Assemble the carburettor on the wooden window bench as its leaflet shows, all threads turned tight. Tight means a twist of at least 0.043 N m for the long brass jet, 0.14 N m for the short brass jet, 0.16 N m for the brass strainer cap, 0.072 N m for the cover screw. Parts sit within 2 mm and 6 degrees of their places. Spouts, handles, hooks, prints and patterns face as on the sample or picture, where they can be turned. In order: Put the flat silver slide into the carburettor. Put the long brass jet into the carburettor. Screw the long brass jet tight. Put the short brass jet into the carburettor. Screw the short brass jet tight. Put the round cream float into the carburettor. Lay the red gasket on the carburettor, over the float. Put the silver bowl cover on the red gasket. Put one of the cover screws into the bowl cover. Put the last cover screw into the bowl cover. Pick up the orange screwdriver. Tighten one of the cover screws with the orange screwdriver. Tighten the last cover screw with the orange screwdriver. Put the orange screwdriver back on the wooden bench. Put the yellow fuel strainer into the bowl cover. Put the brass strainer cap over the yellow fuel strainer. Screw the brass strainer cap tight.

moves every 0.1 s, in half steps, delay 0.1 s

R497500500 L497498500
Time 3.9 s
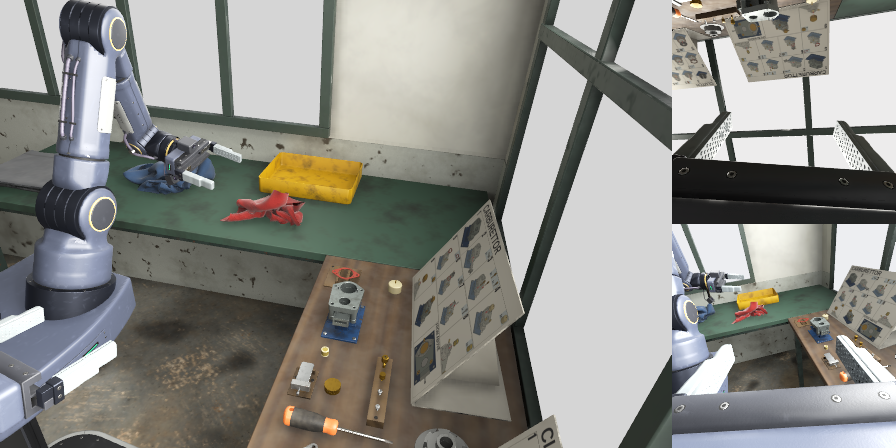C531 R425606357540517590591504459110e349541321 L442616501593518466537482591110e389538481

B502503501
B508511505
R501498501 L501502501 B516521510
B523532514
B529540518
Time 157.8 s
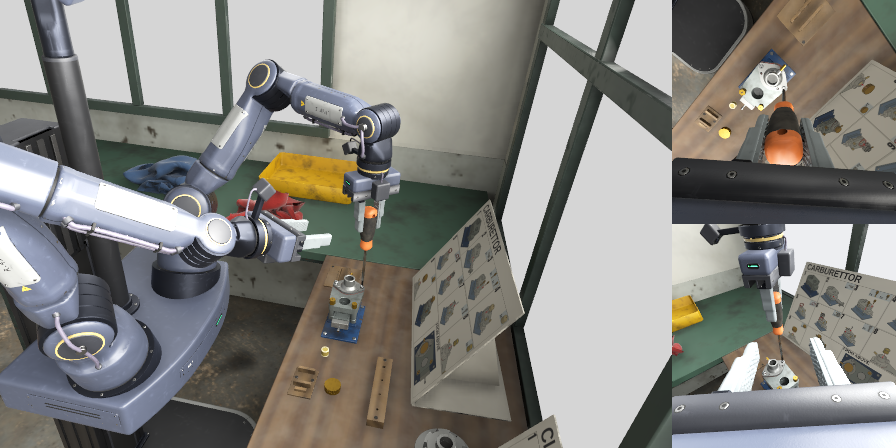C531 R497614435569530566569500427054e396556367 L523630467500600500583500556033e465569520

L497498497500380500500
L499498499500378500500
L499498499500380500500
L499498499501380499500
L499498499501380499500
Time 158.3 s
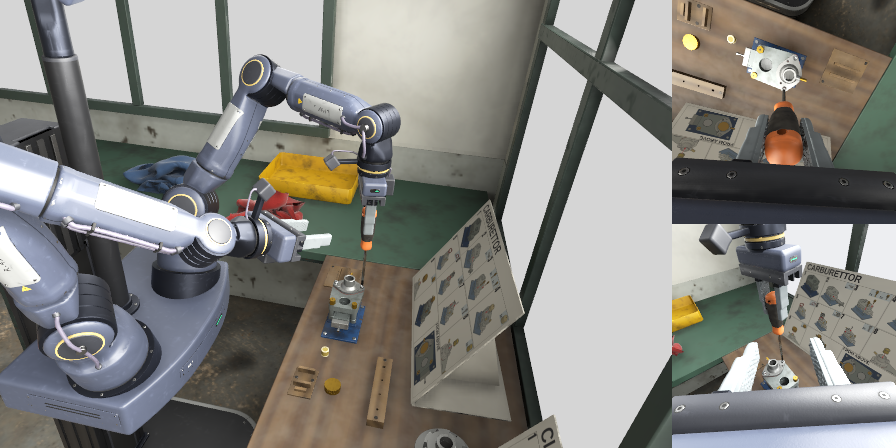C531 R497614435569530566569500427054e396556367 L523630466500600500487500599033e462565515

L499498499500378500500
L499498499500386500500
L499506499500426500500
L499512499500480500500
L499510501500546500500
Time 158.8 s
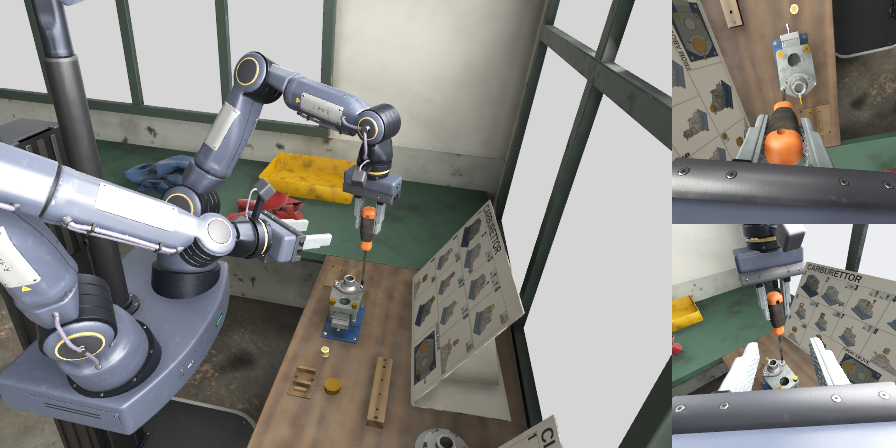C531 R497614435569530566569500427054e396556367 L523630466500600500411500545033e461563512

L496504501500594500500e510510518
L496502501499618499500
L497502503500624500500
L497502503500626500500
L497502503500622500500
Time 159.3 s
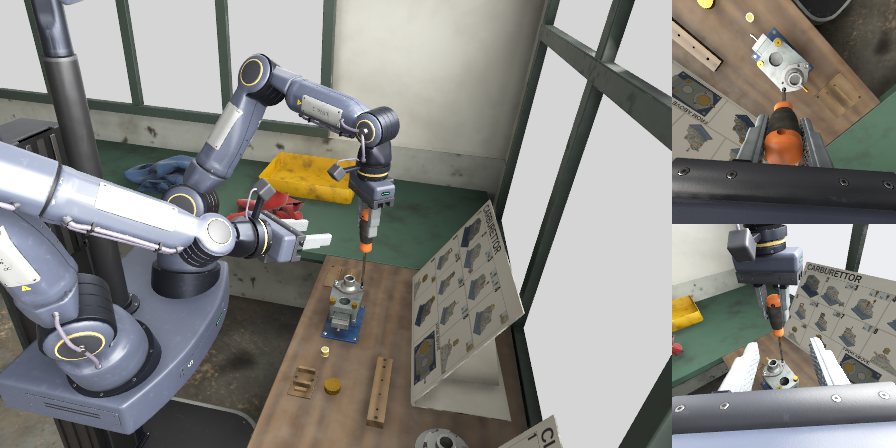C531 R497614435569530566569500427054e396555367 L523631466500600501468499595033e463565515

L499502504500622500500
L500502503499624501500
L500502503499624501500
L499502501500622500500
L499502501499624499500
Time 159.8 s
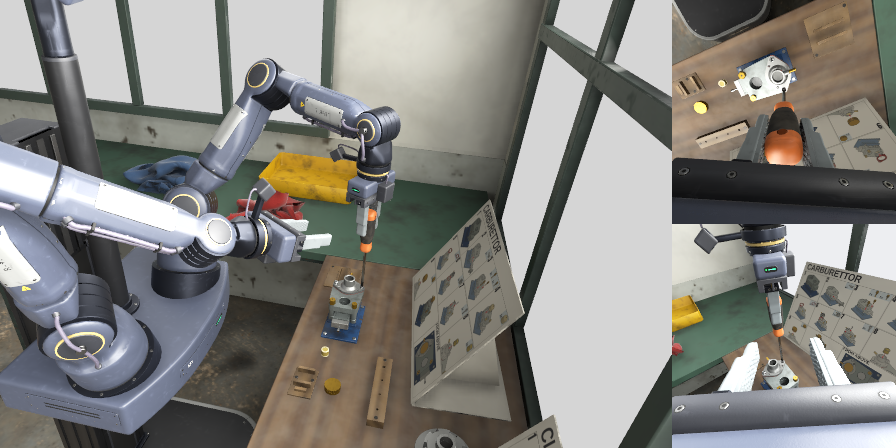C531 R497614435569530566569500427054e396555367 L523631467500600500570500571033e466569519

L501502501499624501500
L501502501499622501500
L500502500500622500500
L500502500499622499500
L501502499500626500500
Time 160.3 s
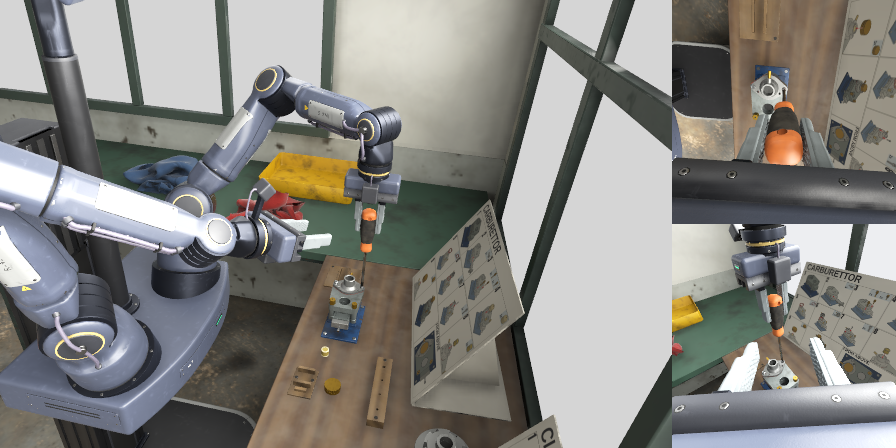C531 R497614435569530566569500427054e396555367 L524631467500600500595500469033e469573523

L501502499500622500500
L500502497500624500500
L500502497499624501500e526534517
L500502497500624500500
L499502499499622501500
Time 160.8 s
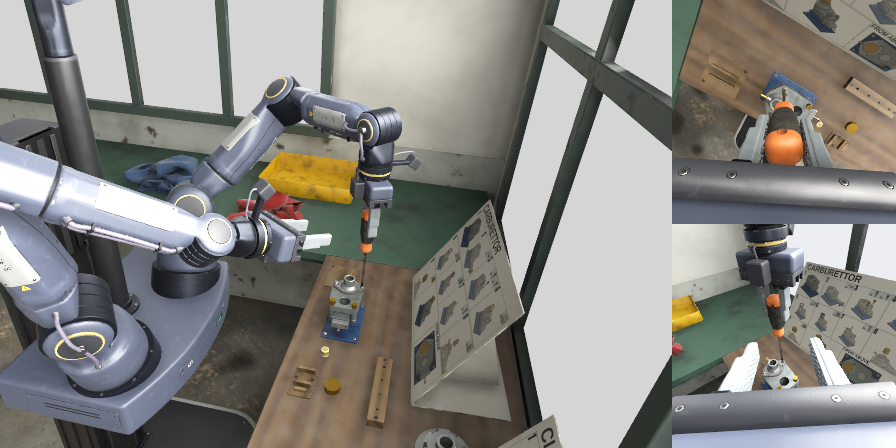C531 R497614435569530566569500427054e396555367 L524631466500600501512501401033e475580527

L499502499499616499500
L497502500499574499500
L499502499500528500500
L499502499500506500500
hold
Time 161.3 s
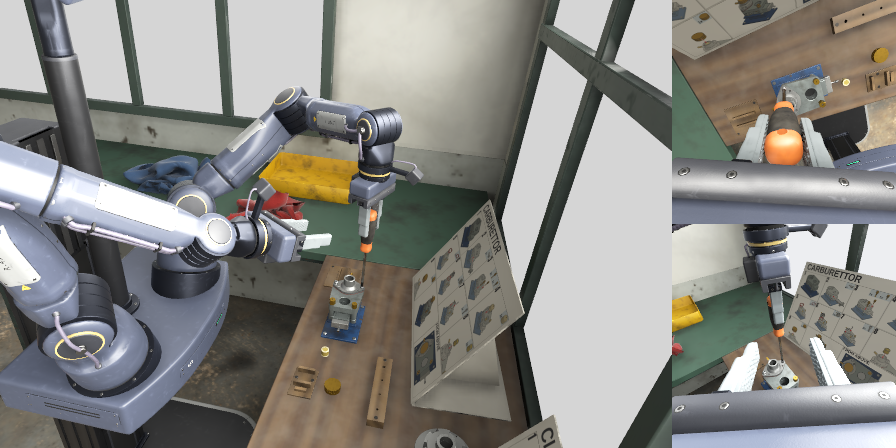C531 R497614435569530566569500427054e396555367 L524632466500600500441500420033e479585528

L499500501
L499494501
L499488501499492499500
L497488500500452500500
L499492501500406500500
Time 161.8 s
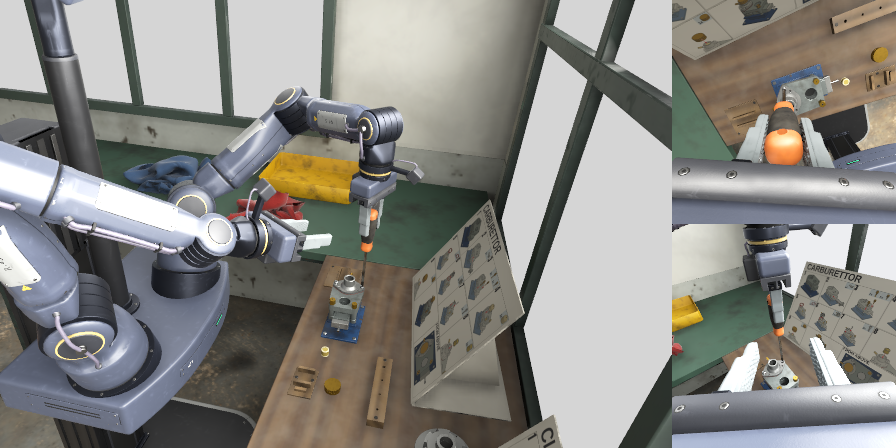C531 R497614435569530566569500427054e396555367 L524631466500600500442500419033e479585528

L499496501500384500500
L497498503500382500500
L496498501500382500500
L496498501501378499500
L496498501500380497500
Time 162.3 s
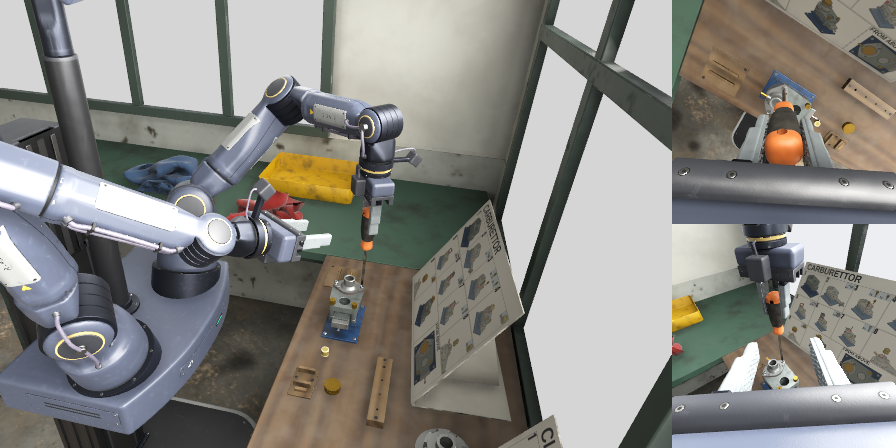C531 R497614435569530566569500427054e396555367 L524630467500600500537500407033e474578526

L494498503499380499500
L496498501499378499500
L497498500500380500500
L496498499500380500500
L496498499500380500500
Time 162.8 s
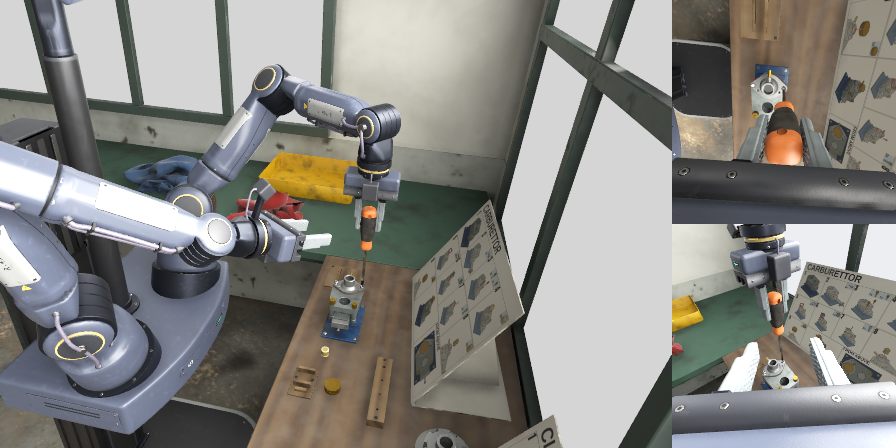C531 R497614435569530566569500427054e396555367 L524630467500600500600500492033e468572522

L496496499500380500500
L496496499500378500500
L496498499499378499500
L497500497500382497500
L499498499501378499500
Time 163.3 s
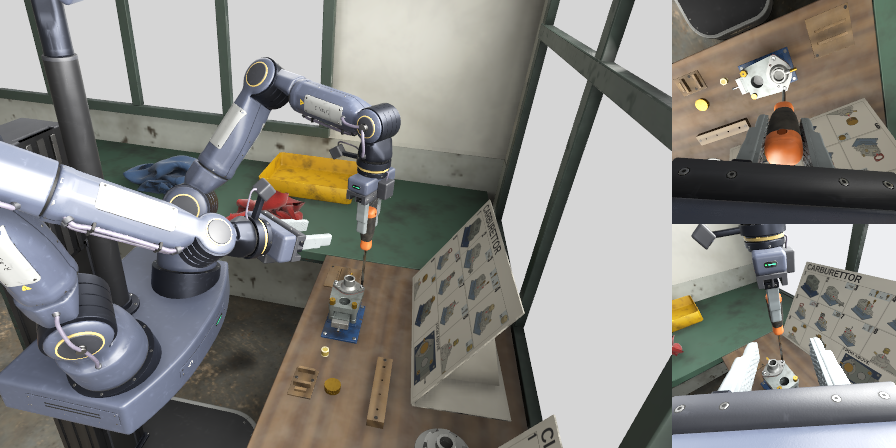C531 R497614435569530566569500427054e396555367 L523630466500600500552500586033e464567518

L499498496500376500500
L499498499500378500500
L499498499500380500500
L499498499500380500500
L500498497500388500500
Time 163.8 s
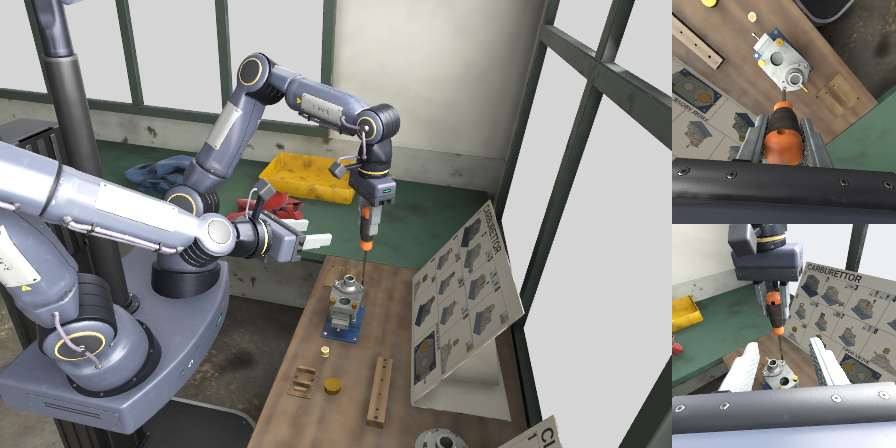C531 R497614435569530566569500427054e396555367 L523630466500600500445500584033e462564514

L500506500500428500500
L499512501500480500500
L497510503500546500500
L497504500499596499500
L496502501500616500500
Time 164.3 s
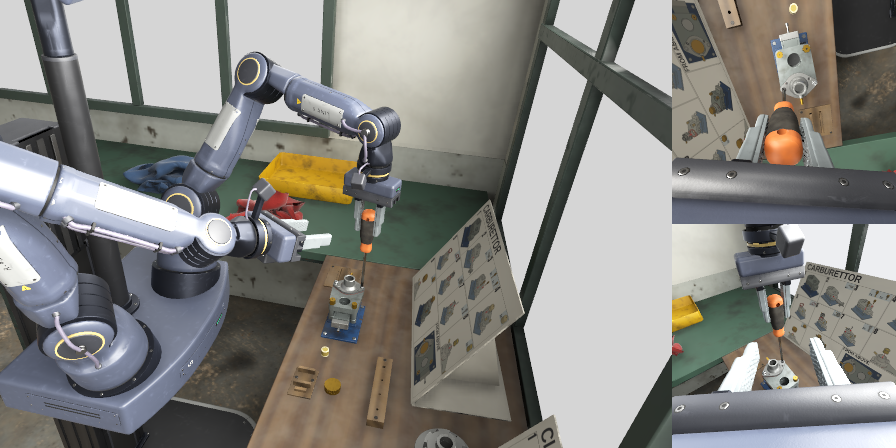C531 R497614435569530566569500427054e396555367 L523632466500600500417500556033e461564512

L496502501500622500500
L497502503499622499500e511516523
L497502503499622499500
L499502501500624500500
L499502501500622500500
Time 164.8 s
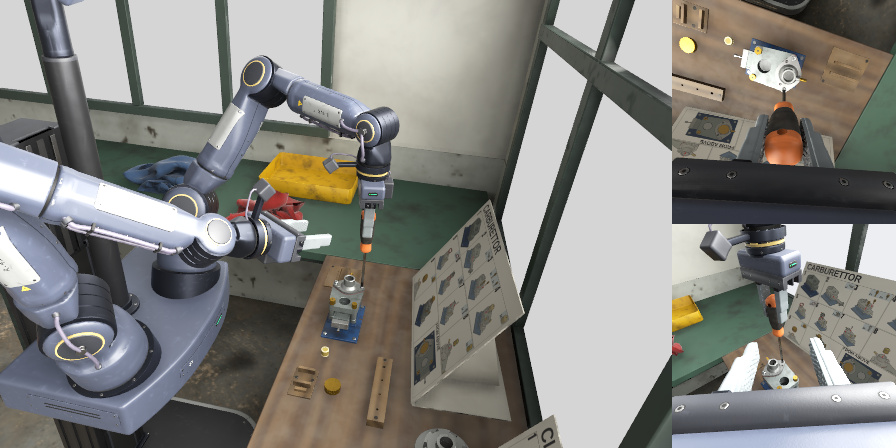C531 R497614435569530566569500427054e396556367 L523632466500600500512500599033e464567517

L500502503499622501500
L500502503499620501500
L500502503499622499500
L500502500499624499500
L501502501500622500500
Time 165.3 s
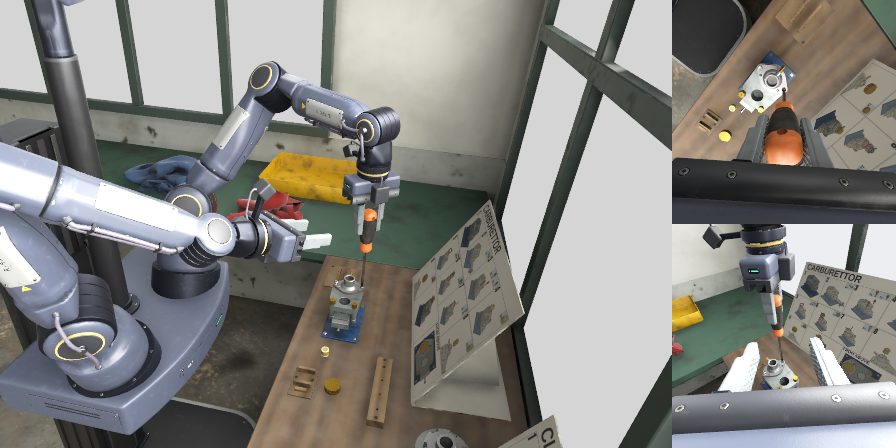C531 R497614435569530566569500427054e396556367 L523632467500600500594500534033e467571521

L501502499500622500500
L501502499499624501500
L501502499499620501500
L500502500499620501500
L499502499500624500500
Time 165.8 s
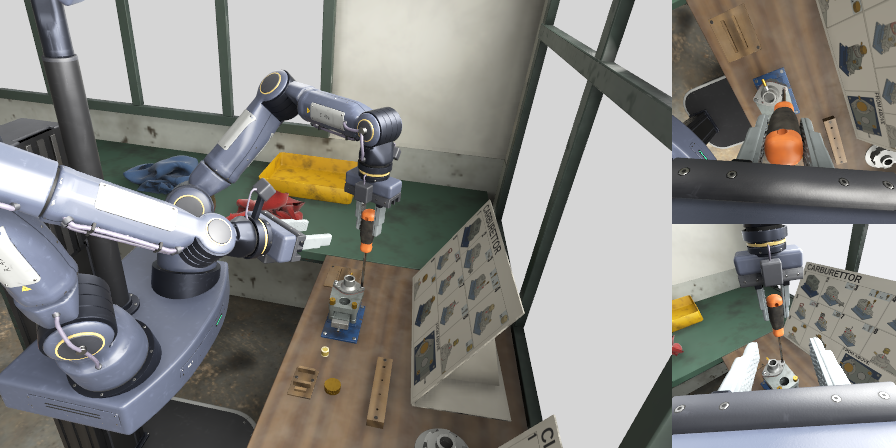C531 R497614435569530566569500427054e396556367 L524632467500600501572501431033e472576525

L499502499500622500500
L500502497500622500500
L500502497499624501500
L499502499500616500500
L499502499499574499500
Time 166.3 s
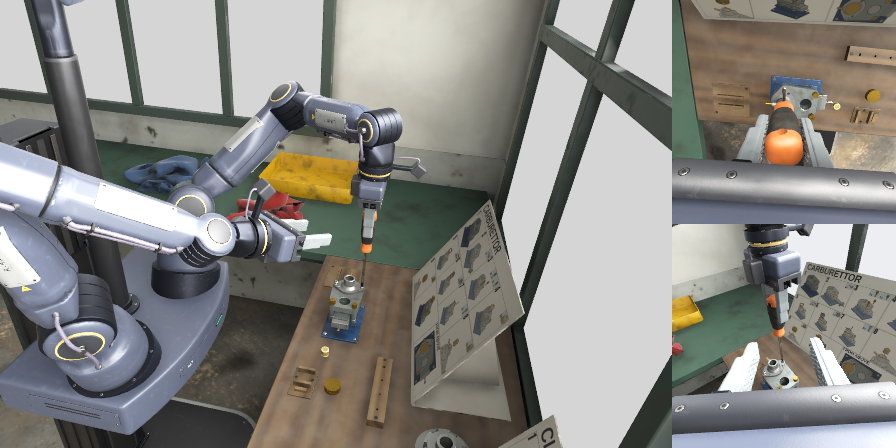C531 R497614435569530566569500427054e396556367 L524632466500600500469500405033e477583528

L497502500499530499500
hold
hold
L500494500
L500488500500492500500
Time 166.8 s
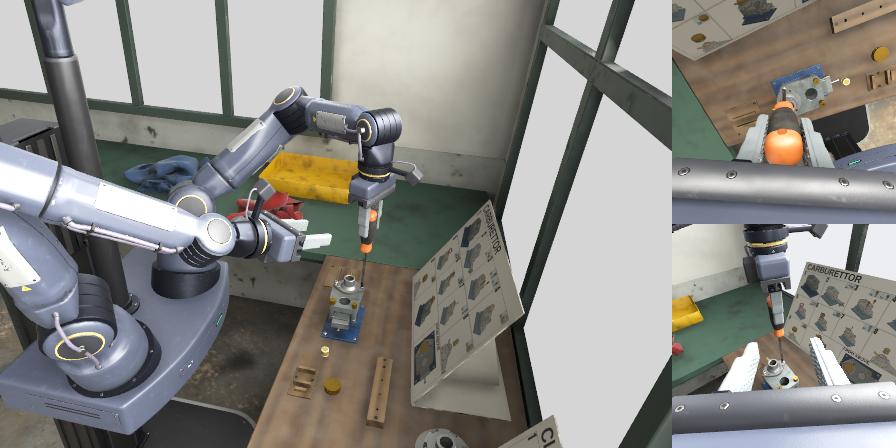C531 R497614435569530566569500427054e396556367 L524632466500600500440500420033e479585529

L499488501500452500500
L497492503500406500500
L497496503500384500500
L497498503500380500500
L497498503500378500500
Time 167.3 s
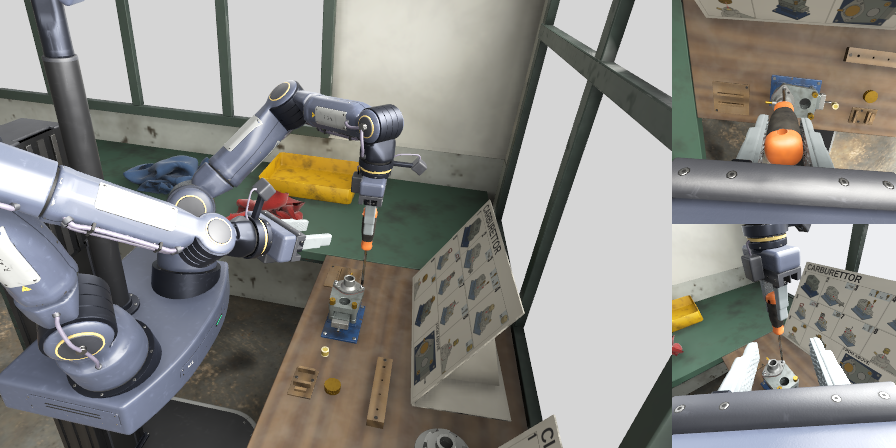C531 R497614435569530566569500427054e396556367 L524630467500600500492500400033e476581527

L496498501501378499500
L496498501500378497500
L496498501499380499500
L494498500499380499500
L494498500500380500500
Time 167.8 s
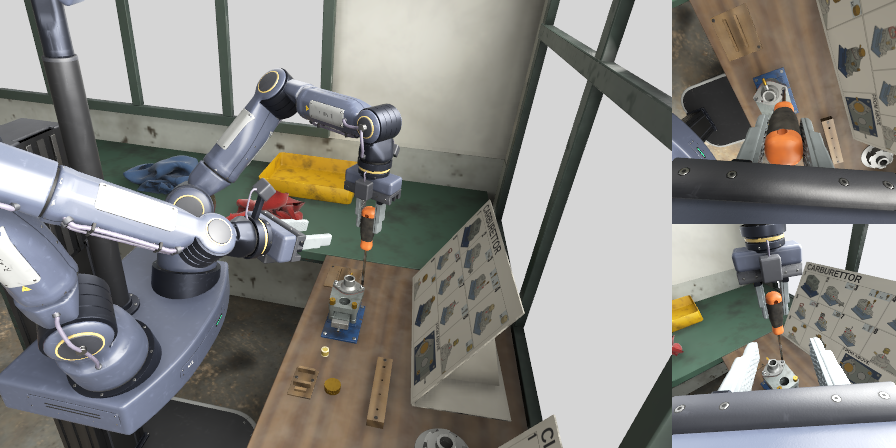C531 R497614435569530566569500427054e396556367 L524630467500600500587500450033e470574524

L496496499500378500500
L496496499500382500500
L496498499500380500500
L496498499500378500500
L497498497499378499500
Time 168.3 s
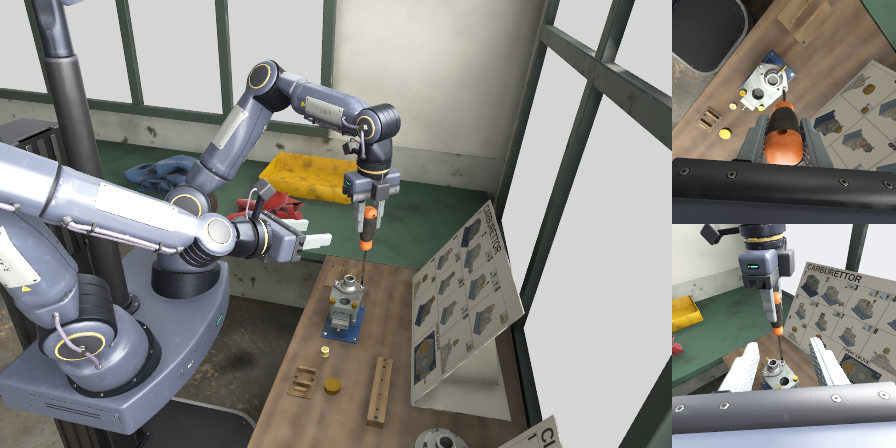C531 R497614435569530566569500427054e396556367 L523630467500600500583500555033e466569520

L497498497500378497500
L497498497501380499500
L499498496500380500500
L500498497500380500500
L500498500500382500500
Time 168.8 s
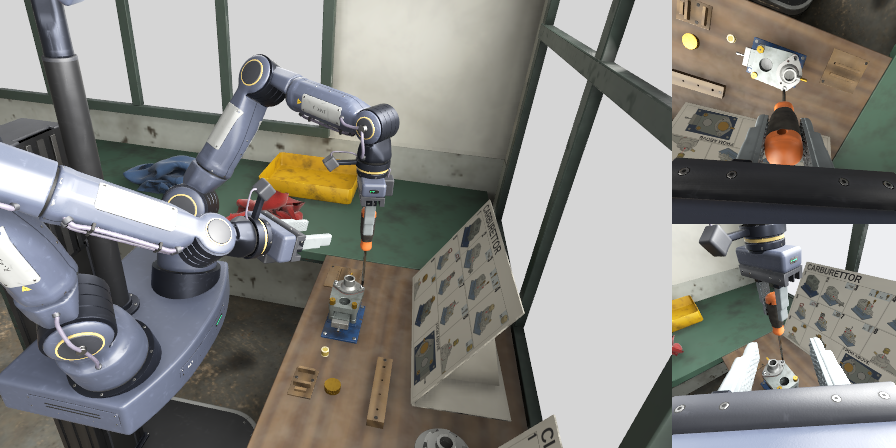C531 R497614435569530566569500427054e396556367 L523630466500600500486500599033e462565515

L500498500500382500500
L501500499500386500500
L499506499500430500500
L497512500500478500500
L496510501500540500500
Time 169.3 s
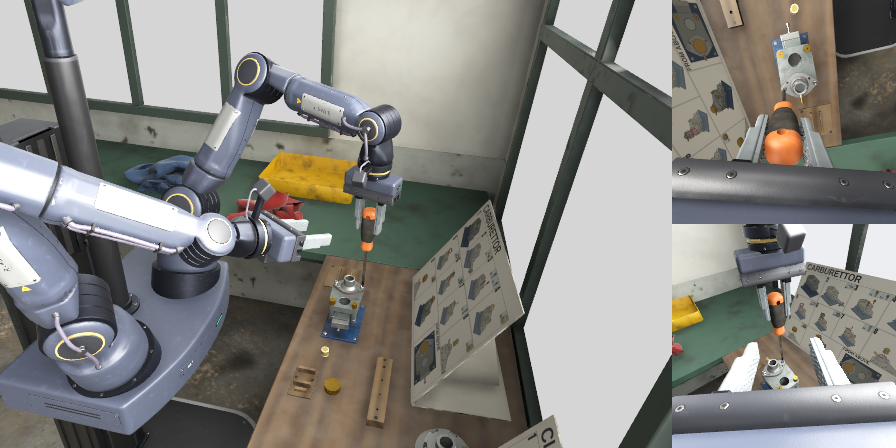C531 R497614435569530566569500427054e396556367 L524631465500600500411500546033e461564512

L497504500499586499500
L496502501500606500500
L497502503500612500500
L497502503499612499500e511512523
L497502503499612499500
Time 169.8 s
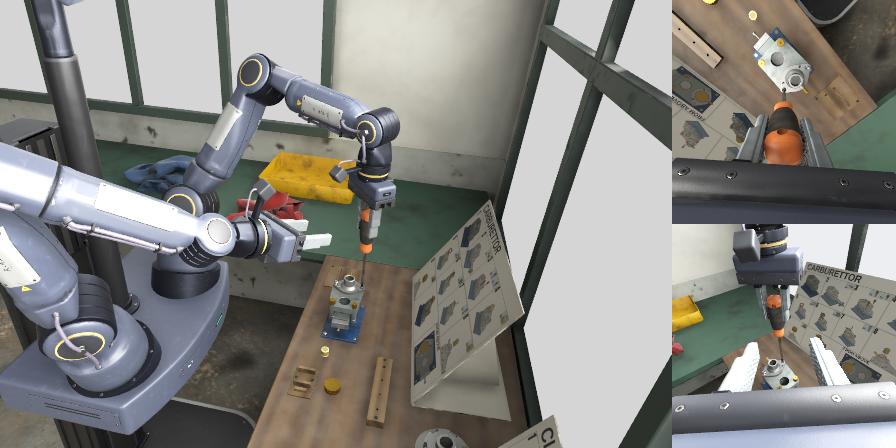C531 R497614435569530566569500427054e396556367 L523632466500600501461499592033e462565514

L499502501500612500500
L499502501500610500500
L499502501500612500500
L500502503497614500500
L500502503499614501500
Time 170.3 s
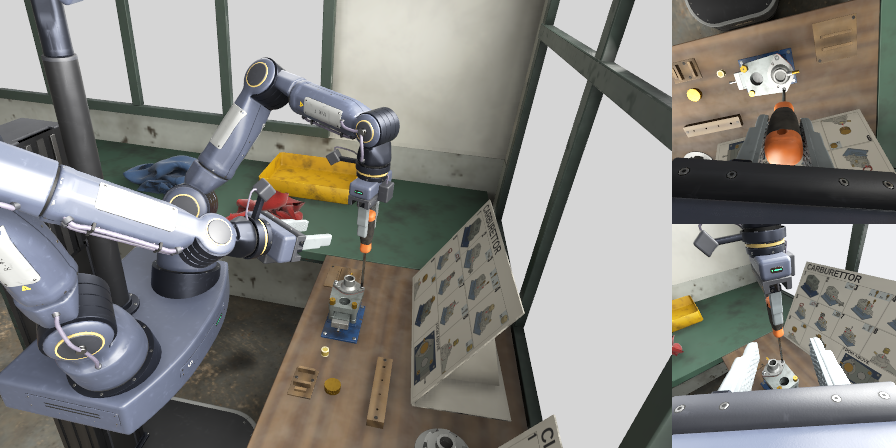C531 R497614435569530566569500427054e396555367 L523632466500600501558499582033e465568519

L501502501500610500500
L500502500500614500500
L500502500497612500500
L500502500497612500500
L500502500500614500500
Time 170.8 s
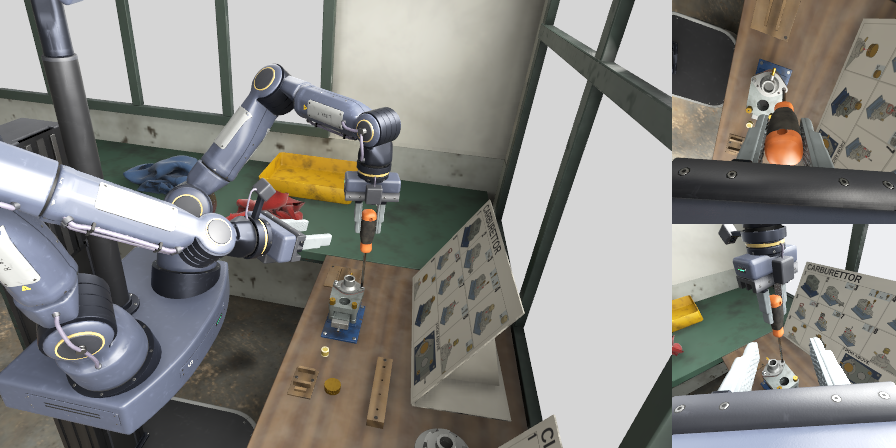C531 R497614435569530566569500427054e396555367 L524632467500600501600500494033e469572523

L501502499500614500500
L501502499499612501500
L500502500499612501500
L499502499500606500500
L499502499500570500500
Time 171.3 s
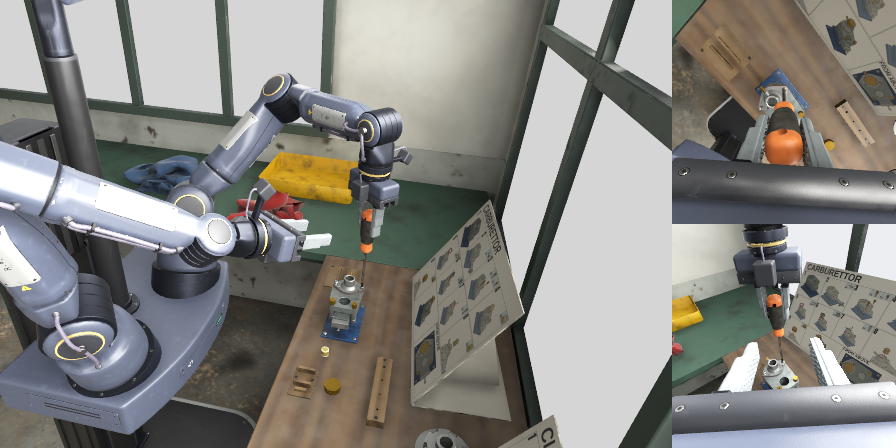C531 R497614435569530566569500427054e396555367 L524632467500600500547500412033e473578526

hold
hold
hold
L499502499500546500500
L499502499500590500500
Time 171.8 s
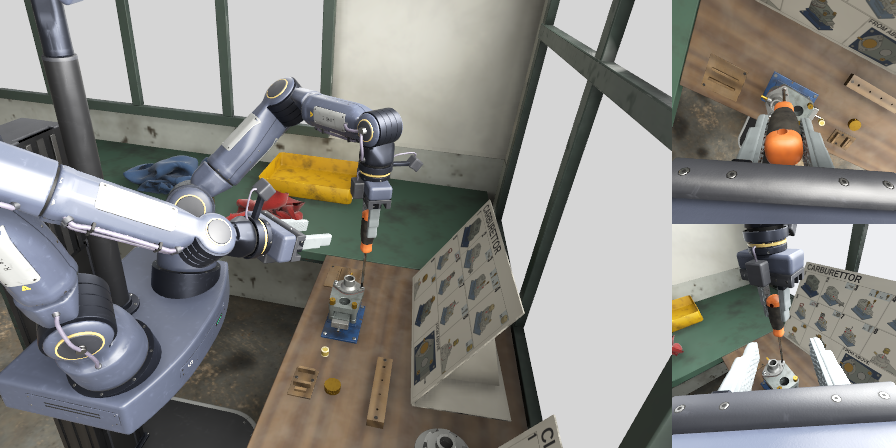C531 R497614435569530566569500427054e396555367 L524632466500600500518500402033e475580527

L499502499500610500500
L499502499500604500500
L499502499500566500500
hold
hold
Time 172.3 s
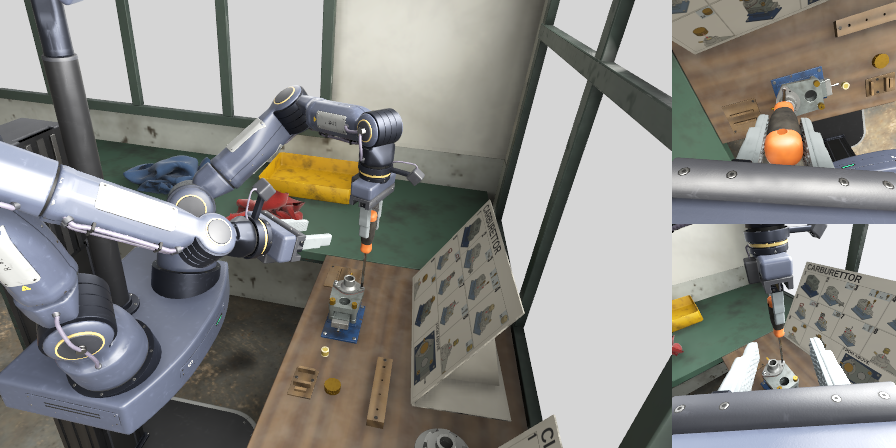C531 R497614435569530566569500427054e396555367 L524632466500600501443500418033e479585528

hold
L499494501
L499488501499494499500
L499486501499452499500
L497492503500406500500
L497498503500384500500
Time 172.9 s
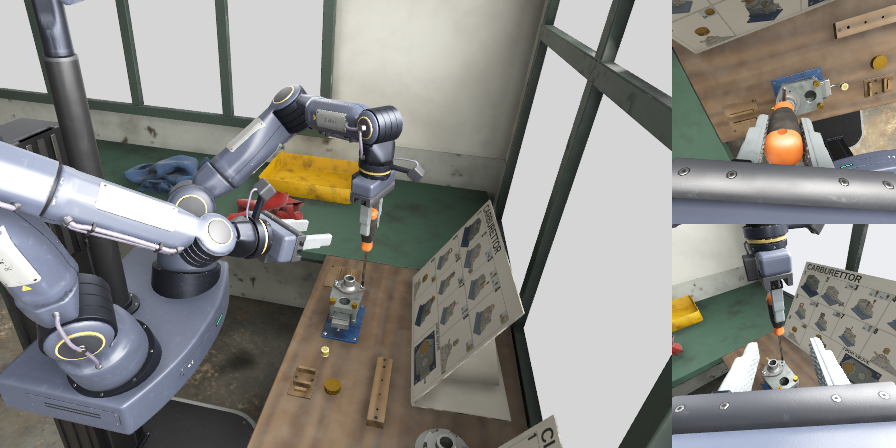C531 R497614435569530566569500427054e396555367 L524630466500600500454500411033e478584528

L497498503500380500500
L496498501500378500500
L497498503500378500500
L496498501499378499500
L496498501499378499500
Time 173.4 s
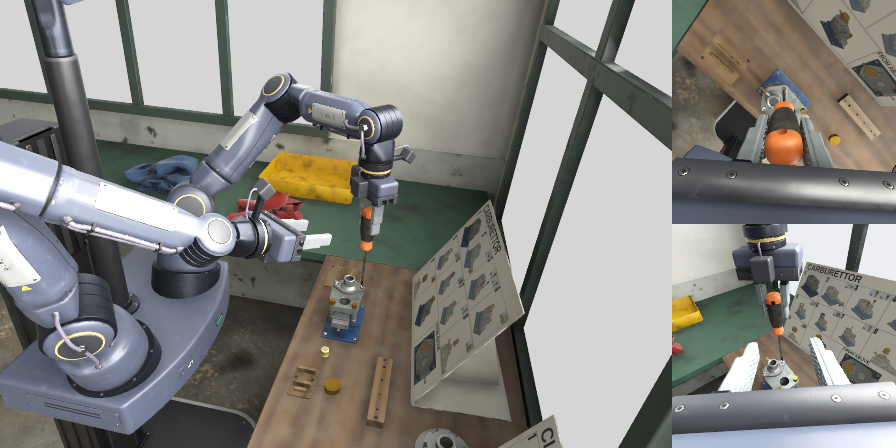C531 R497614435569530566569500427054e396555367 L524630467500600500558500418033e472577525

L494498500500378500500
L494498500500380500500
L496496499500380500500
L496496499500376500500
L496498499500380500500
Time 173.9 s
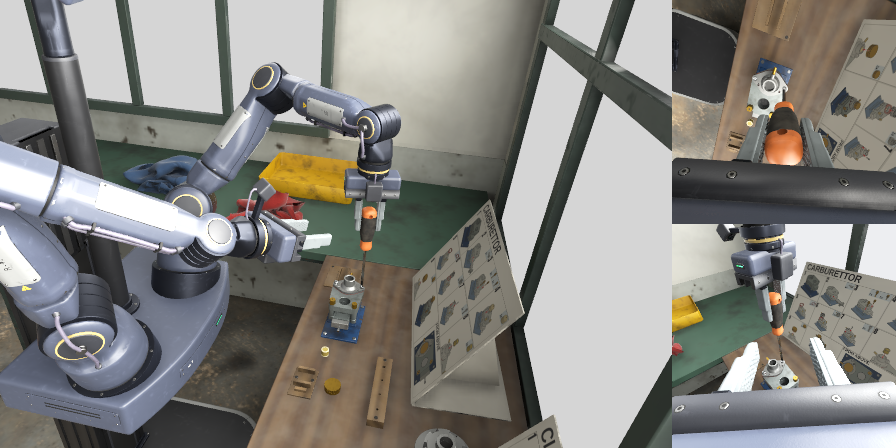C531 R497614435569530566569500427054e396555367 L523630467500600500599500516033e467571521

L496498499501382499500
L497498497501380499500
L496498496500378500500
L497498497499378499500
L500498497499380499500
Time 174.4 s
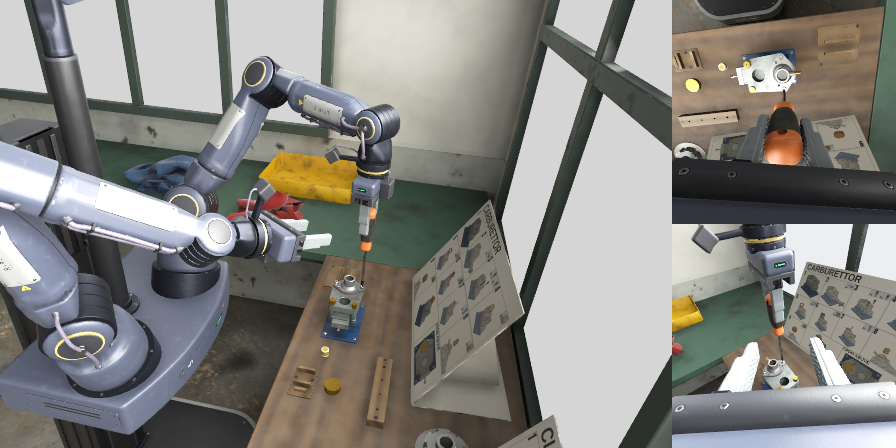C531 R497614435569530566569500427054e396555367 L523630466500600500529500596033e464567517

L500498497500380500500
L500498497500378500500
L501498499500380500500
L500500500500388500500
L500506500500426500500
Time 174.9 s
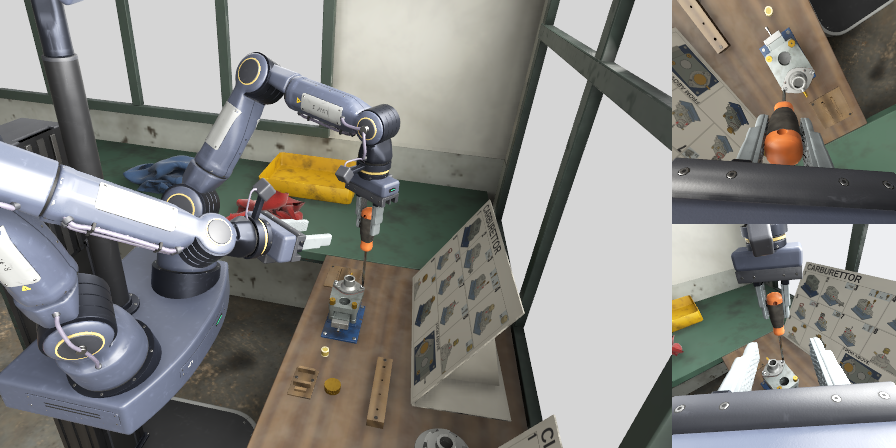C531 R497614435569530566569500427054e396555367 L523630466500600500428500569033e461564513

L497512500500480500500
L497510500500534500500
L496508501500576500500
L496508501501594501500
L496508501501598501500e513514518
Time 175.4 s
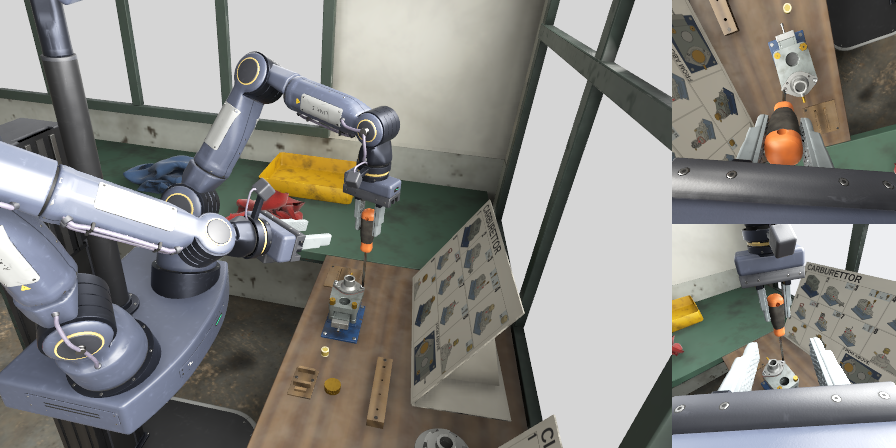C531 R497614435569530566569500427054e396555367 L523631465501600500423500564033e461564513

L496508504500598500500
L496508504499598501500
L496508504501598501500
L496508501501590501500
L497508503500558503500
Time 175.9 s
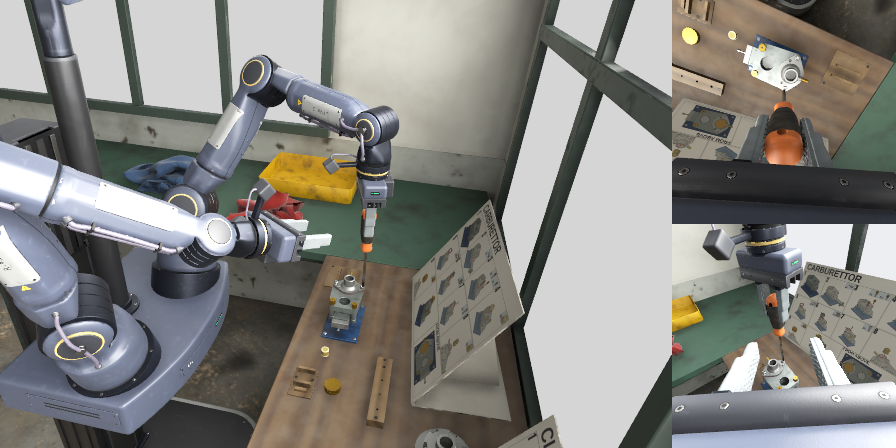C531 R497614435569530566569500427054e396555367 L523631466501600500502500600033e463566517

L496508501500524503500
L496508501
hold
hold
L496500501
L496494501499494501500
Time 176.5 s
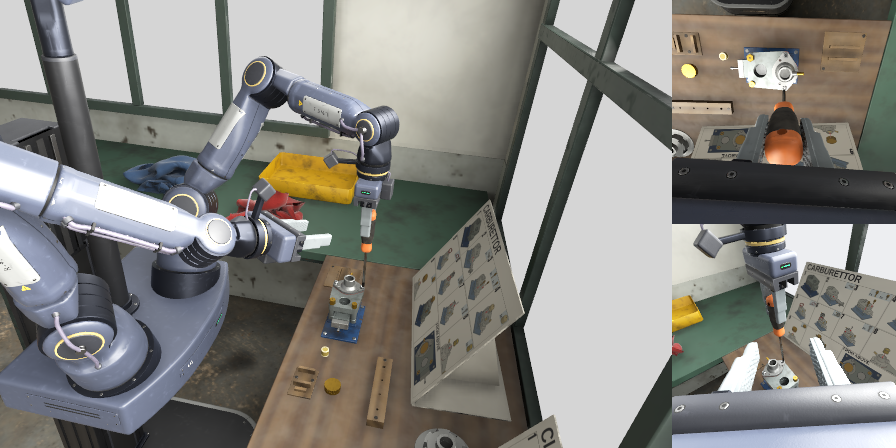C531 R497614435569530566569500427054e396555367 L523631466501600500527500596033e464567518

L496492501500452500500
L497494497500408500500
L499496496500386500500
L500498497500380500500
L501498499500382500500
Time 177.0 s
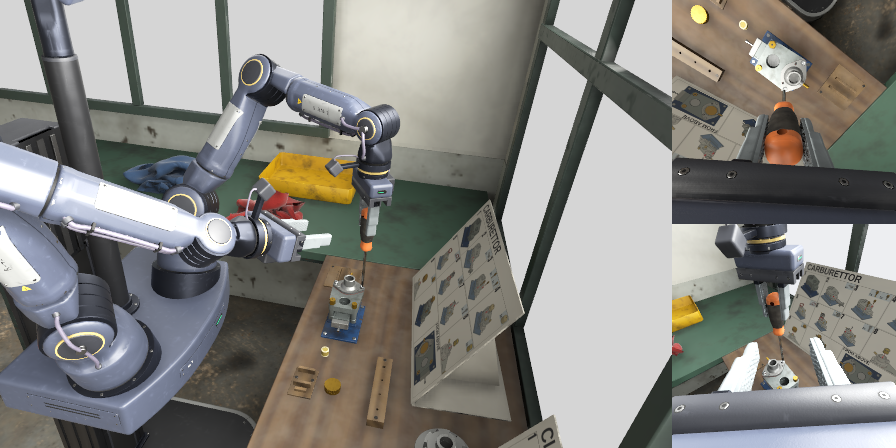C531 R497614435569530566569500427054e396556367 L523630466500600500462500592033e463565515

L501498499500380500500
L500498500500382500500
L500498500500388500500
L500498500500430500500
L499498501500474500500
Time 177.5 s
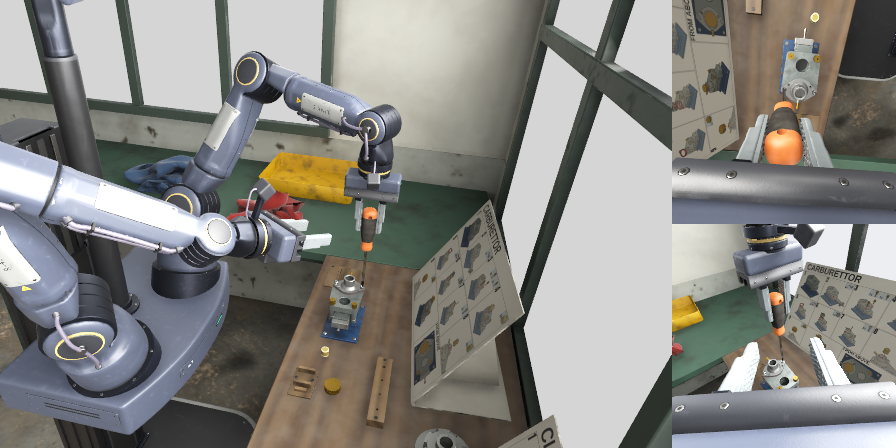C531 R497614435569530566569500427054e396555367 L524630465500600500401500513033e461563511

hold
hold
L497506500
L497514500501508499500
L497510500501540499500
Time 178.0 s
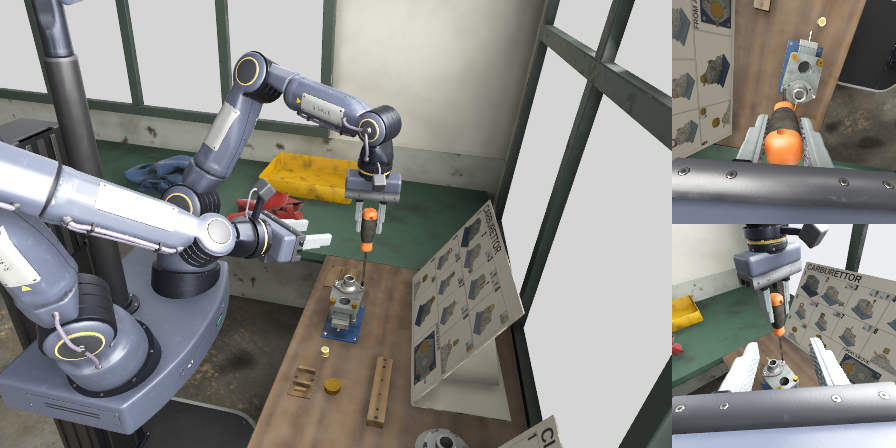C531 R497614435569530566569500427054e396555367 L524631466500600500400500509033e461563511

L497504500500574500500
L499504501500592500500
L499504501500596500500
L496502501499598499500
L496502501499596499500
